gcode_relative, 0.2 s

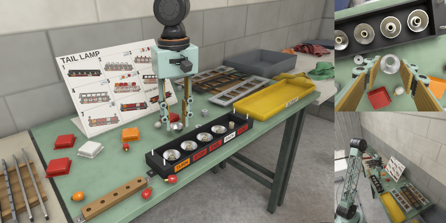R 720 -20 69, 1 0 -100, 89 46 0, 48. Base. Camera 606 619 444, 19 -86 -46, -98 -19 -5

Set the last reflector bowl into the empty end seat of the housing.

G91 G1 X-14.0 Y-6.4 Z26.4 A0.0 B-0.1 C-5.1 S45.0
